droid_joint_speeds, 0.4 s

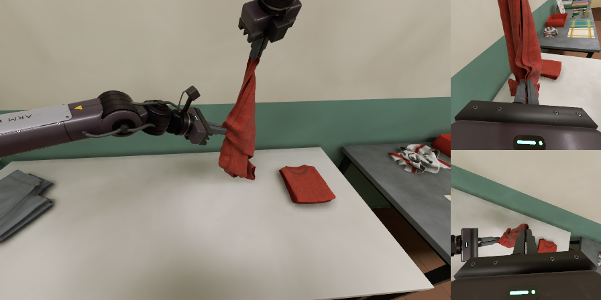R joints 146 8 -118 61 -70 33 114, 638 -47 574, 60 13 -79, 48 -85 22, 2. L joints 117 52 -113 108 -21 7 88, 602 42 364, 52 -71 -47, -85 -47 -23, 3. Torso joints 737. Base. Head 3 39. Camera 142 5 659, 77 4 -63, 5 -100 0

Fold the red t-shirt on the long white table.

[-0.01, 0.10, -0.02, 0.05, 0.08, 0.15, -0.35, 1.00, 0.34, 0.02, -0.04, -0.03, -0.42, 0.18, -0.25, 1.00, 0.001, 0.000, 0.000, 0.000, 0.00, 0.00]
